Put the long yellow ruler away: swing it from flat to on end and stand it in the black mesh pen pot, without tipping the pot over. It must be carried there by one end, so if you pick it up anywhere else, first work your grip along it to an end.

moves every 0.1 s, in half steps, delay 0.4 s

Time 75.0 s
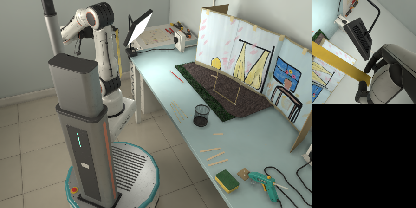C541 R450681617597500475525500597013t524545654i524594656m509563589r486561580l469560572e445624538

R564440478500512498500
R571448475500516498500
R577460471500520498500
R581470468498524498500
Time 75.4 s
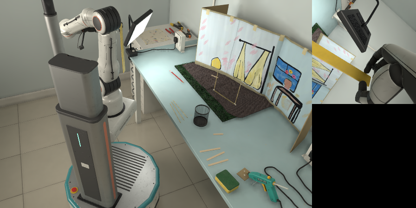C541 R459669613596501472528500596013t524545654i524594656m509563589r486561580l469560572e453625528

R588482464498528498500
R592494461500532498500
R592504459500532498500
R592510459500534498500
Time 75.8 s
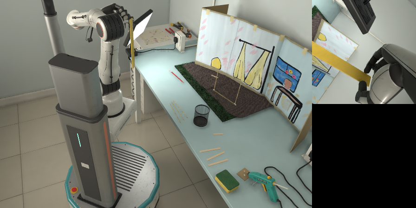C541 R476660606591501458542500591013t524545654i524594656m509563589r486561580l469560572e456628518

R591516456500532498500
R591522454500530500500
R589524452500528500500
R587524452500528500500
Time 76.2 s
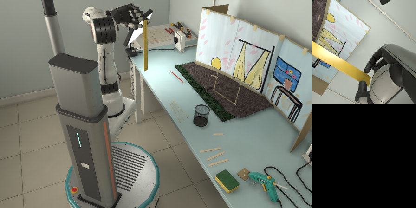C541 R495660596577500436564500577013t524545654i524594656m509563589r486561580l469560572e448628514

R585524450500524500500
R586524446500522498500
R582522442500518498500
R580522441500516500500
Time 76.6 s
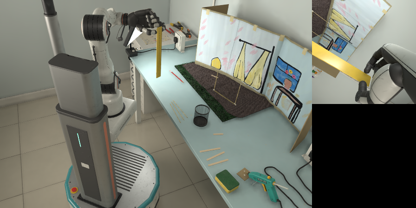C541 R514665585559500419581500559013t524545654i524594656m509563589r486561580l469560572e439626519

R580518437500514500500
R579516435500512500500
R577514433500510500500
R575512433500510500500
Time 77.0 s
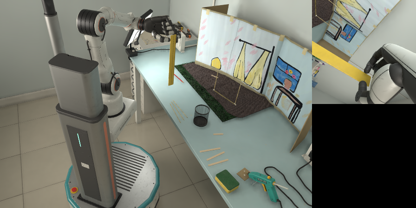C541 R531669571543500410590500543013t524545654i524594656m509563589r486561580l469560572e435625527

R573510431500510500500
R575508429500512500500
R569506432500512498500
R564504436500514498500
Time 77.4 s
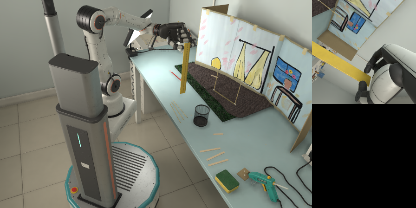C541 R547672557533500405595500533013t524545654i524594656m509563589r486561580l469560572e435624533

R555504447500514500500
R544502460500512500500
R531502471500508500500
R520502480500504500500
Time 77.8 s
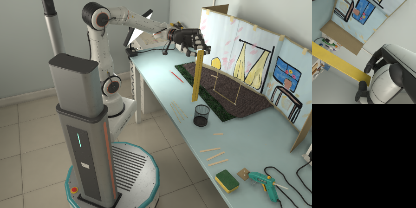C541 R560673543522500403597500522013t524545654i524594656m509563589r486561580l469560572e439623539

R509502491
R502500498500500498500
hold
hold
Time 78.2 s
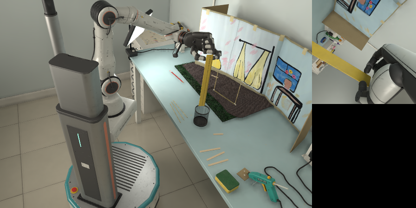C541 R569673534513500401599501513013t524545654i524594656m509563589r486561580l469560572e448624545

hold
hold
R498500502
hold
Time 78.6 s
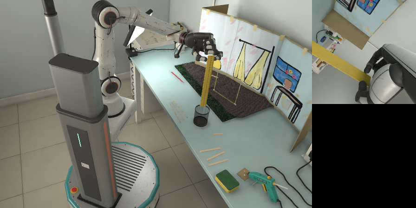C541 R569673534512500401599500512013t524545654i524594656m509563589r486561580l469560572e448624545

hold
hold
R504506498
R508516497502500500500
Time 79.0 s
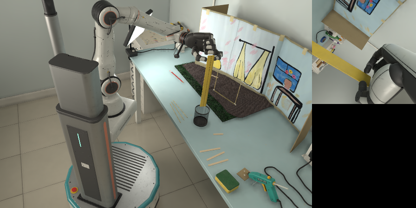C541 R569674534513500401599500513013t524545654i524594656m509563589r486561580l469560572e448624545

R510534497504500500500
R508550499506500501500
R504564498
R500572496
R499566490506498501500
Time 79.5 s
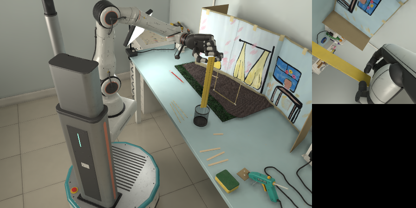C541 R571678533513502401599500513013t524545654i524594656m509563589r486561580l469560572e450624546

R500554480512500503500
R501542464518500504500
R505534448526500502500
R506526434534498503500
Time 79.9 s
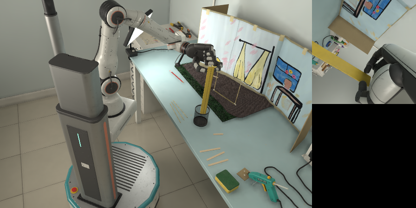C541 R572693532513504401599500513013t524545654i524594656m509563589r486561580l469560572e456625549

R507524426536498503500
R504524432534498503500
R504524442530498503500
R504520454524498502500
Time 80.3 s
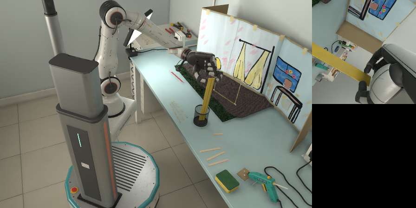C541 R573702522512522403599500512013t524545654i524594656m509563589r486561580l469560572e453624546

R503516464520498502500
R503514472516500502500
R502510480510500499500
R501504490
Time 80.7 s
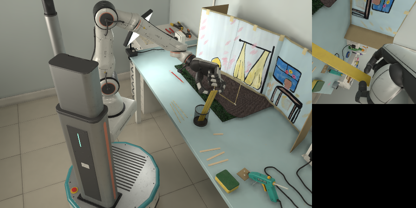C541 R574708510511541409599500512013t524545654i524594656m509563589r486561580l469560572e448624543

R498500498
hold
hold
Rt500506498i501494498
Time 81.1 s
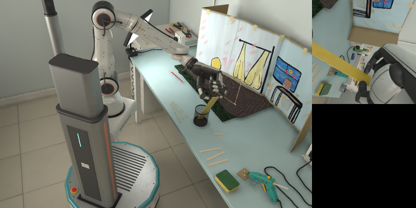C541 R575712505511550414599500512013t524545654i524594656m509563589r486561580l469560572e446624542

Rt500502499i500498499
Rt500499500i500501500
Rt500498500i500502500
Rt500497500i500503500
Rt499491500i499506500m500499506r500500504l501498504
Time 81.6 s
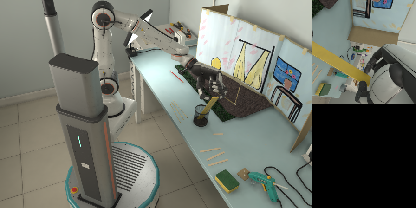C541 R575712505511550414599500513013t524545655i524594656m509563589r486561580l469560572e446624542

Rt498486506i497511510m500498510r500499506l500498504
Rt497486511i497511513m500498510r501495507l501497508
Ri499505507m500500508r500498507l500499505
Rt497498503i500500501m500501506r500499507l500500504
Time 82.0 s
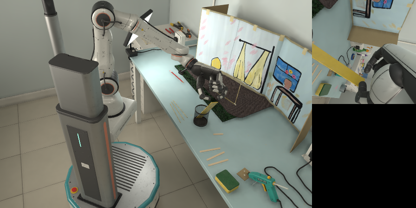C541 R575712505511550414599500513017t524542654i524596656m509563590r486561580l469560572e446624542

Rt498500501l501500502
Rr500500503l501500502
Rt502498501l501500502
R500498502r500500501l500499502
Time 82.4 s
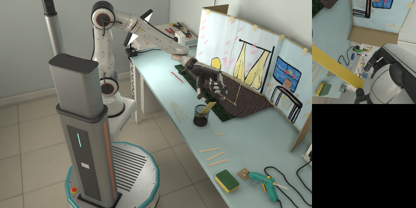C541 R575712505511550414599500513037t521527665i521607667m509561602r486557589l469557580e446624542

R500494504
R497488512
R496480522l501500501
R495468534
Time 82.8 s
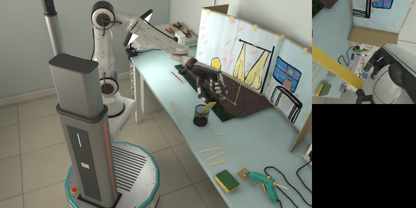C541 R575712505511550414599500513037t520526666i521607667m509562605r486557593l470556583e446624542

R494458544
R493448554
R492444558
R491446555
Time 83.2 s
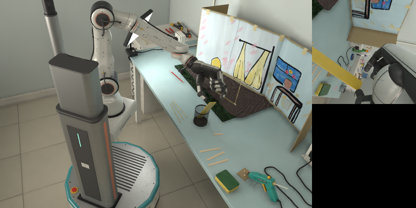C541 R574709508511549414599500513038t522526666i521607667m509562605r486557594l470556584e444623542

R493450552
R494458542
R495468532
R496484516
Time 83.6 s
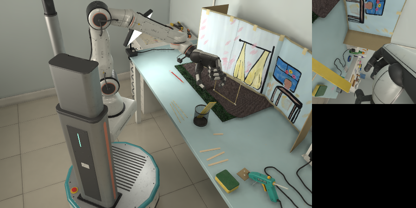C541 R573699518512549414599499513038t522526666i521607667m509562605r486557594l470556585e441623541

R499494506
hold
hold
hold
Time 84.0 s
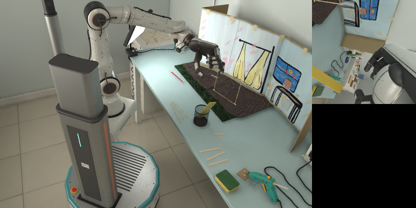C541 R572690528511549414599500513038t522526666i521607667m509562605r486557594l470556585e439623540

hold
hold
hold
hold
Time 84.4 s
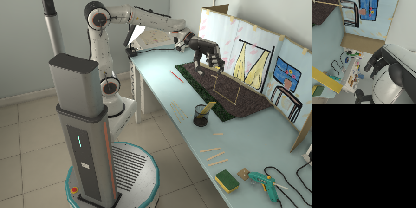C541 R572689528511549414599500513038t522526666i521607667m509562605r486557594l470556585e439623540

hold
hold
hold
hold
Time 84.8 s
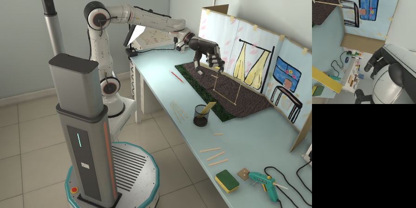C541 R572689528511549414599500513038t522526666i521607667m509562605r486557594l470556585e439623540

hold
hold
hold
hold
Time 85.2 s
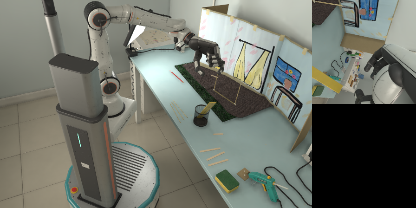C541 R572689528511549414599500513038t522526666i521607667m509562605r486557594l470556585e439623540

done
